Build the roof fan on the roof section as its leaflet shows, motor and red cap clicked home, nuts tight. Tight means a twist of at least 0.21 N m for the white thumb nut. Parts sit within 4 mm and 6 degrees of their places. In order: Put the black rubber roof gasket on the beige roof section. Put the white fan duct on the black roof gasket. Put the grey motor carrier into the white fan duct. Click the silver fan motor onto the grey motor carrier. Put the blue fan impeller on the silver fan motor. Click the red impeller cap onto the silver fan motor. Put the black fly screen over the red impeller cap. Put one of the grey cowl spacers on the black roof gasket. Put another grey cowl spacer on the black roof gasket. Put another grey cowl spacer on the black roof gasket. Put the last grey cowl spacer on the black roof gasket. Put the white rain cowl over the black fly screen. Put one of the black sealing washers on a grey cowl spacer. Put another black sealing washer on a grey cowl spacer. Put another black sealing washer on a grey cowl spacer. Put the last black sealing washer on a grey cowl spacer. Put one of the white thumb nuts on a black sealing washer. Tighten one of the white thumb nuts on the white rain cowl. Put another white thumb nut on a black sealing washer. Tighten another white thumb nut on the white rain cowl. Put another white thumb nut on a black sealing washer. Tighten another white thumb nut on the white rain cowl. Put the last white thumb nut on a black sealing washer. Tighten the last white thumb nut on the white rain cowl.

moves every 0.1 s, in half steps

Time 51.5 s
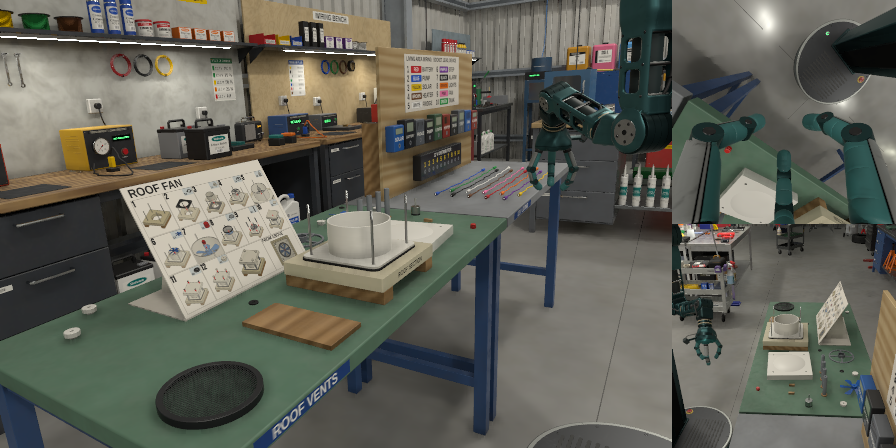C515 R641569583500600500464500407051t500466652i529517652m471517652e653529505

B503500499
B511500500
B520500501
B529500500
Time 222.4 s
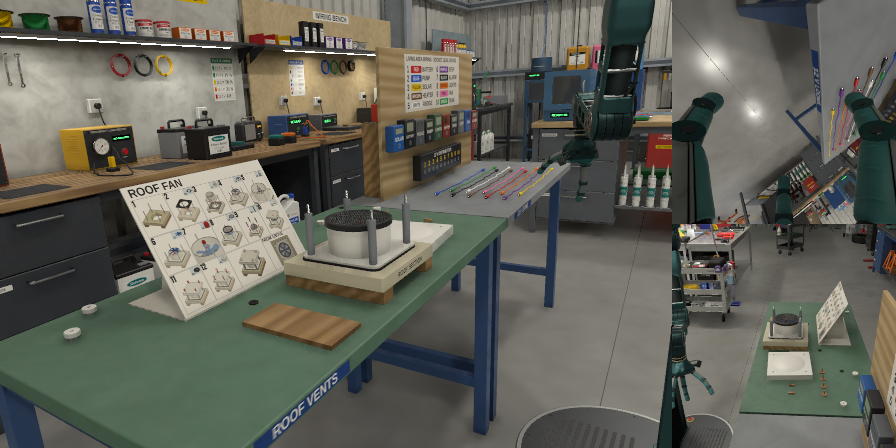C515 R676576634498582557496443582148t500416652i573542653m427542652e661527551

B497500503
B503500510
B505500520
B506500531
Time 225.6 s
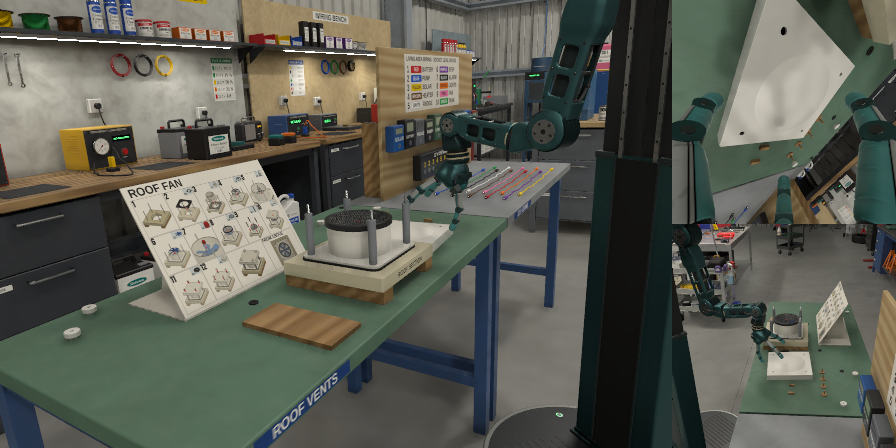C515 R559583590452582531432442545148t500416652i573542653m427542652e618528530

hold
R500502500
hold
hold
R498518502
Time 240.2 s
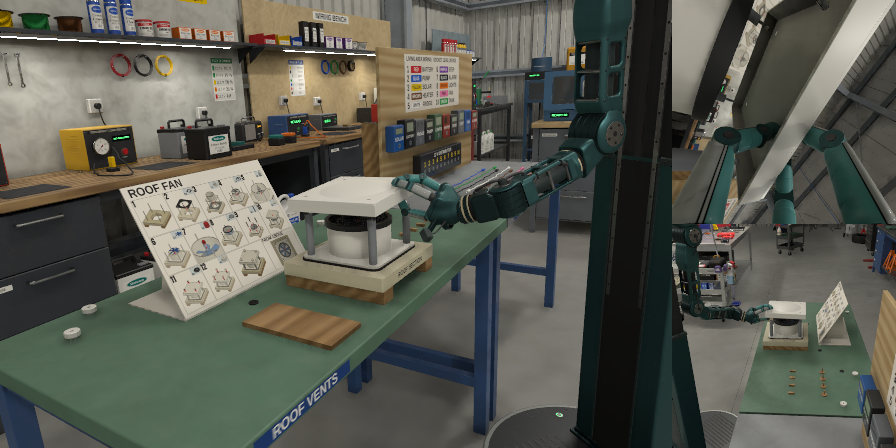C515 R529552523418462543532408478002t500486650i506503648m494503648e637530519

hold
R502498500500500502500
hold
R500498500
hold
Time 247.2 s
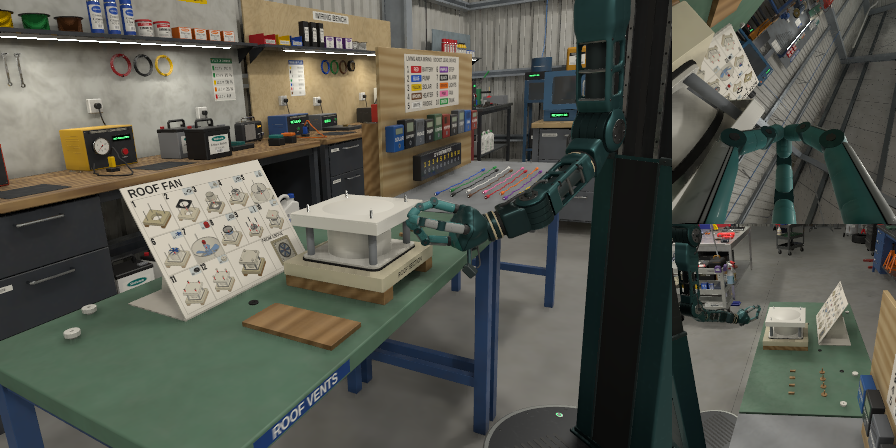C515 R532563485405475481531412463000t500492650i507504649m494504649e639529522

R484494452520468493500t500498501i501500501m500500501
R486494453520468493500t500497503i503502503m497502503
R490494453520470493500t500501500i498499499m502499499
R493494452521470494500t500510495i487493492m513493492
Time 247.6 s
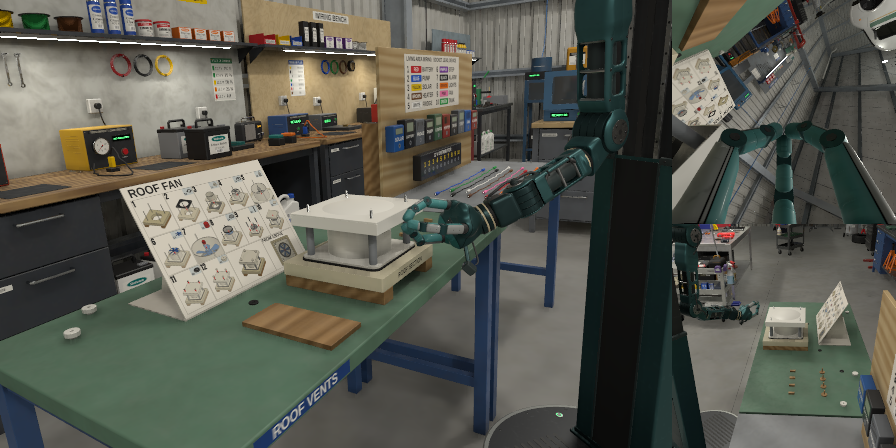C515 R530562475410483460535416459004t500489652i509505651m492505652e640529521

R495494452521470496500t500502499i498499499m502499499
R496494453521470496500t500506497i493496496m508495496
R500494453521470496500t500500501i500500501m501499500
R503494452521470498500t500498502i502501503m497502502
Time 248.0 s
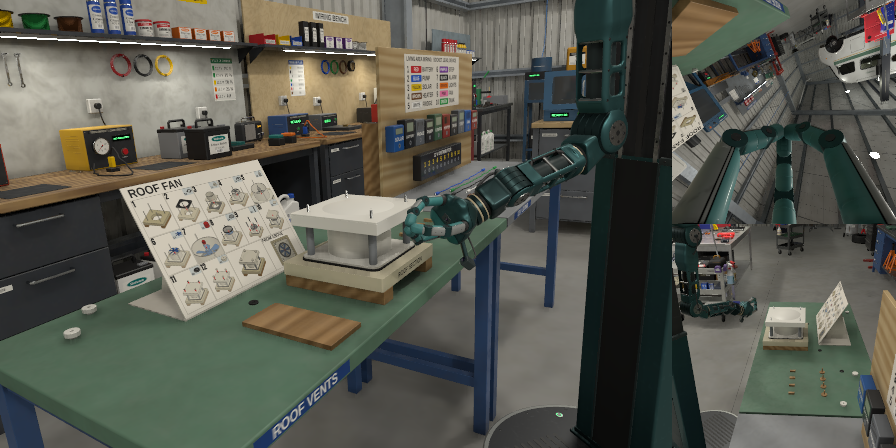C515 R530561463423495437543422454000t500491651i508504651m493504651e638529520

R505494452521468498500i502501502
R509494453523468498500
R513494454523468498500
R517494454523468498500
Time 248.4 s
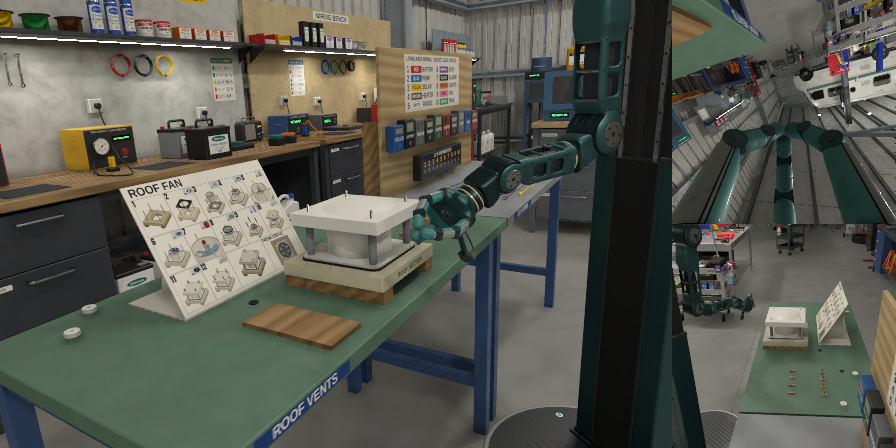C515 R532560453440507420553429454005t500489653i509505652m491505652e635530518

R518494455520468500500
R522494457520468500500
R522494457522468500500
R526492460522468500500
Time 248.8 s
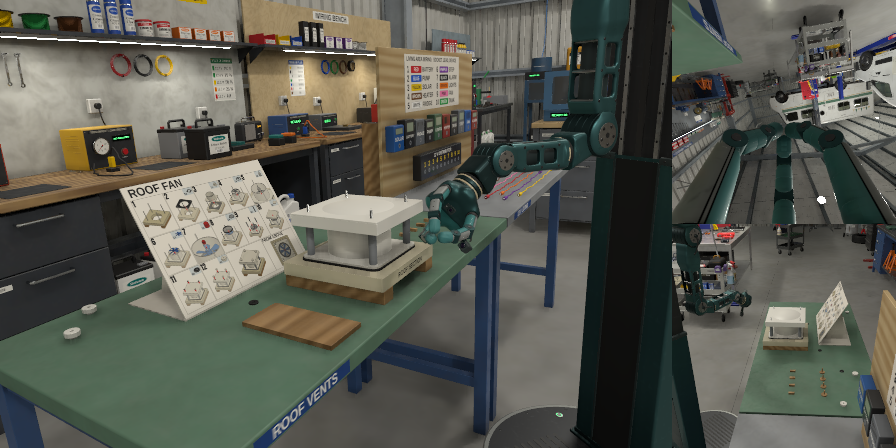C515 R537559443460521411563436456005t500489653i509505652m491505653e631530516

R529494463522470500500
R529492465520470502500
R532492467520468502500
R534494470520468504500
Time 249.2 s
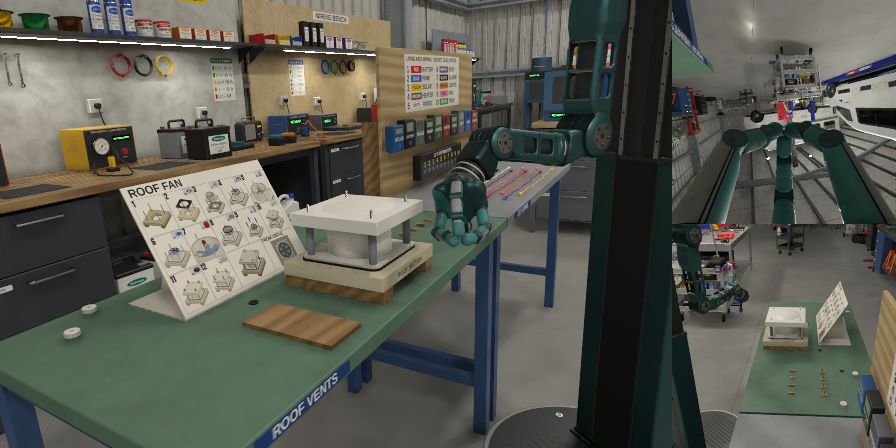C515 R544558436478534408572442462005t500489653i509505652m491505653e627530514

R536494470520470504500
R538492472522470504500
R541492477522470504500
R542494479520470504500
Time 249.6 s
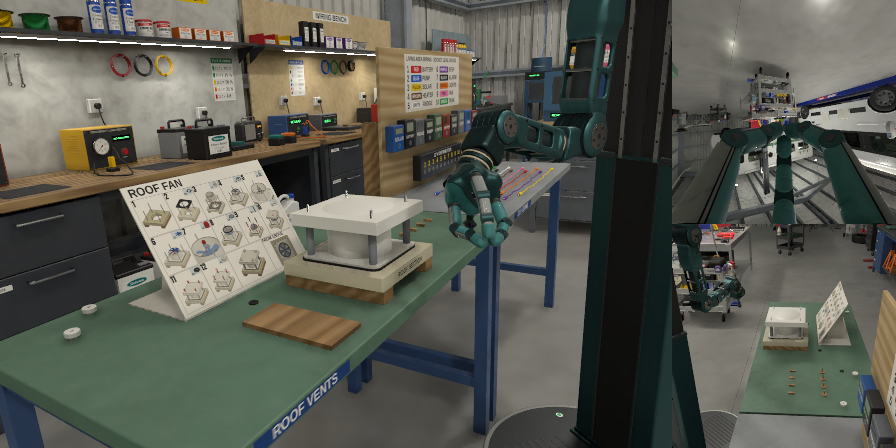C515 R553557430498548412582450471005t500489653i509505652m491505653e624530511

R542492481520470504500
R544492484520470504500
R545494486519470506500
R547494490519470506500
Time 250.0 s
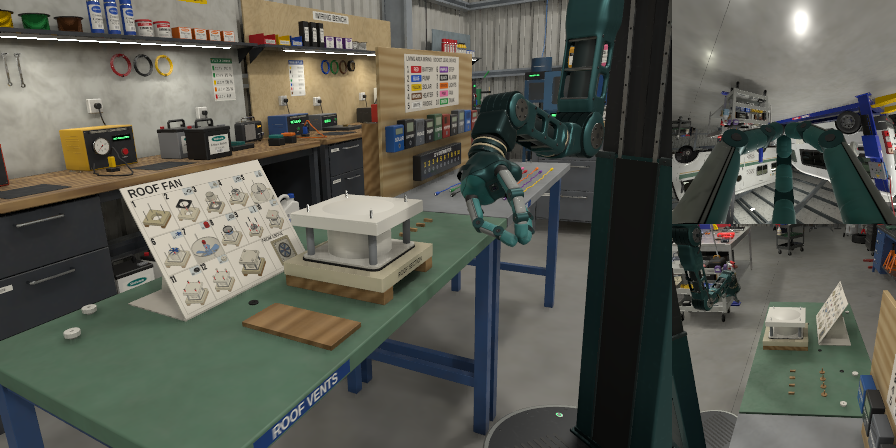C515 R565556426516562424589458485005t500489653i509505652m491505653e621529508

R546494494517470505500
R548492495517470505500
R549492497519470506500
R549494499519470508500
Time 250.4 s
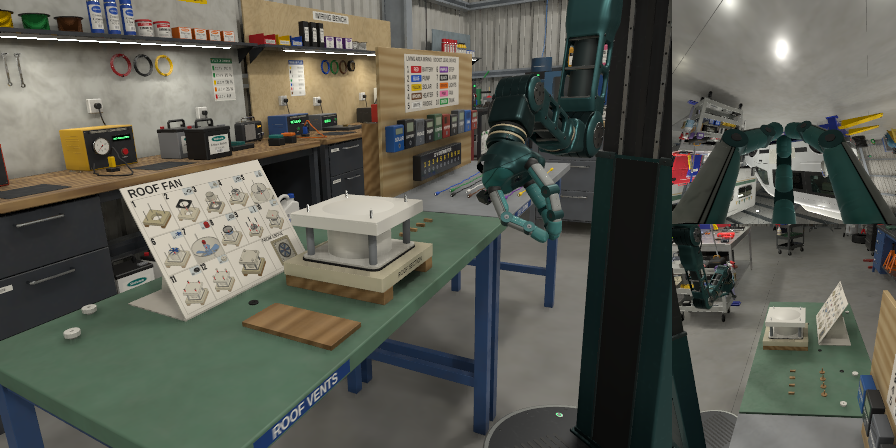C515 R576554426529573439593463500005t500489653i509505652m491505653e619529505

R549494501519470508500
R550494505519470508500
R550494507519470510500
R551494511519470510500
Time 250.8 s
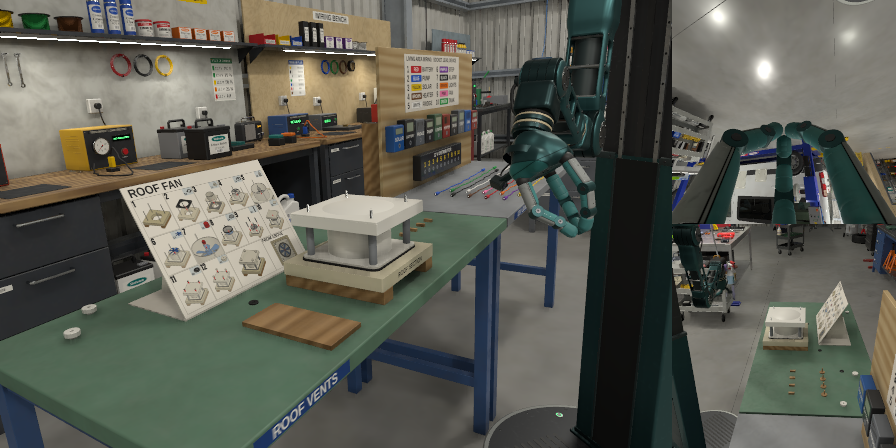C515 R587553428535583457594469516005t500489653i509505652m491505653e620528503

R550492513519470510500
R550492515517468509500
R550494517517468509500
R549494519519470510500
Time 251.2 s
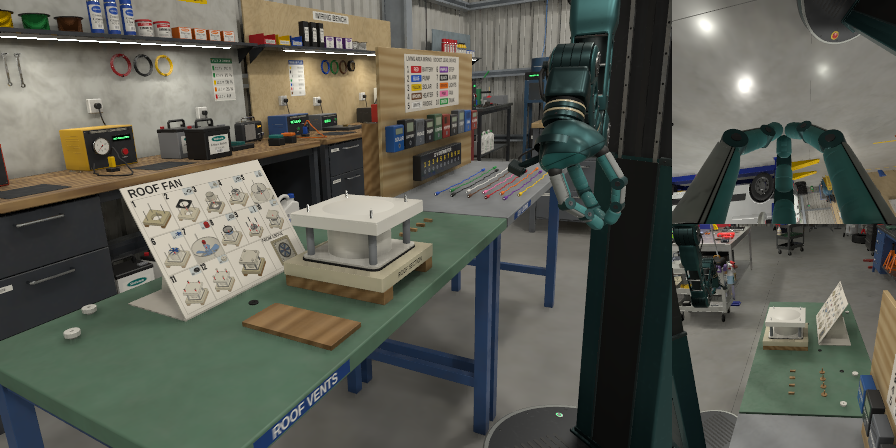C515 R598552432536591478590473534005t500489653i509505652m491505653e621528501

R549494521518470511500
R546494525516470511500
R544496526516470511500
R542494526516472511500
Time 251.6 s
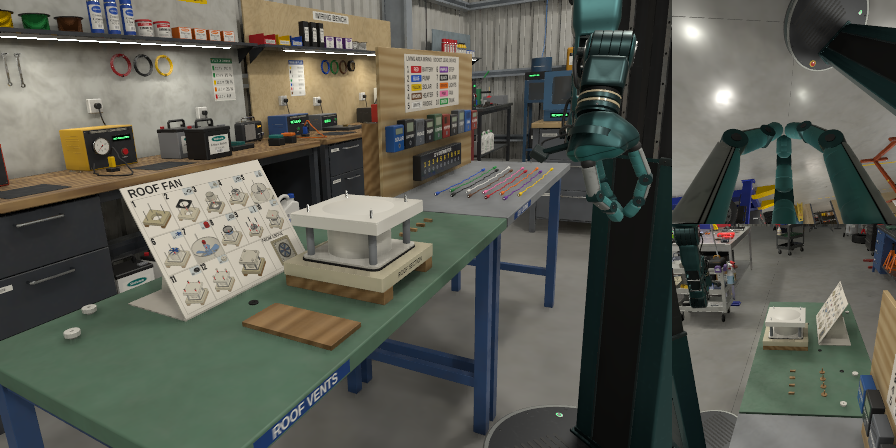C515 R608551438530595497583475550005t500489653i509505652m491505653e624528500

R538496523515474509500
R527496517511480506500
R518498513507488505500
R509498506504494503500
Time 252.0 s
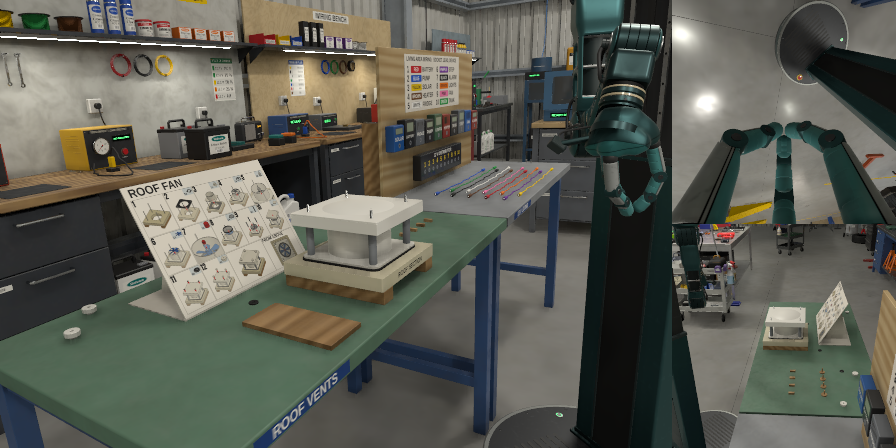C515 R614550442524597508577476559005t500489653i509505652m491505653e626528500

hold
R500500500
hold
hold
R500496500
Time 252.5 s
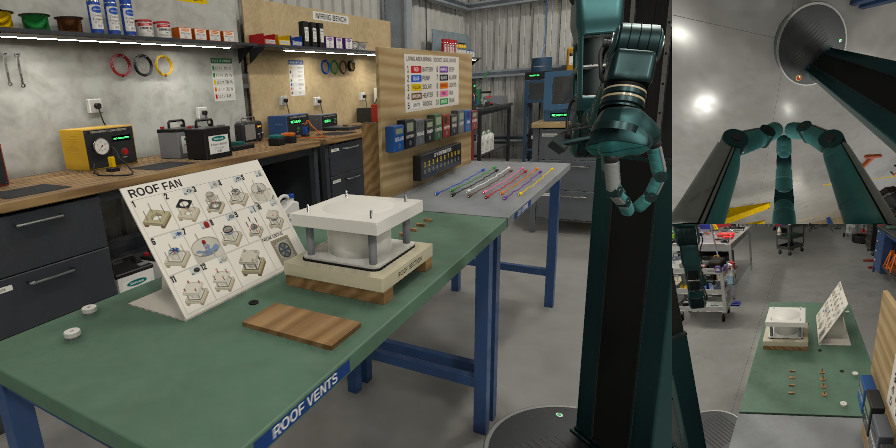C515 R614550442525597508577475559005t500489653i509505652m491505653e626528500

R500492500e500492500
hold
hold
R500500500
